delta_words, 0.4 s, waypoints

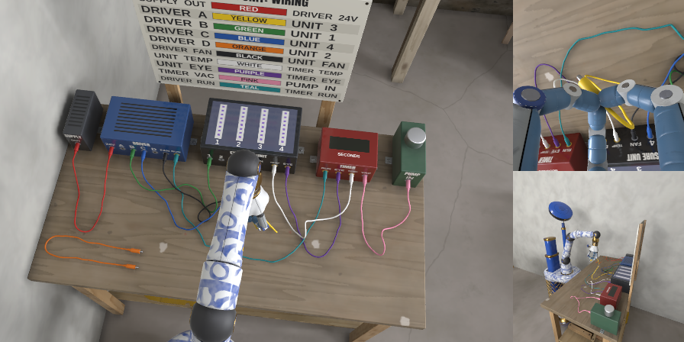R -1 1269 442, 8 99 -14, -58 16 80, 1, tips 0 -7 129, 9 3 133, -9 3 133. Base. Camera 1478, 0 91 42, 100 0 0

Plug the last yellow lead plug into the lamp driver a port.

R left 76 down 5 away 37 tipaway 3 ccw 24 tipleft 3 close 1t500504497i488495491m512495491 B500500500
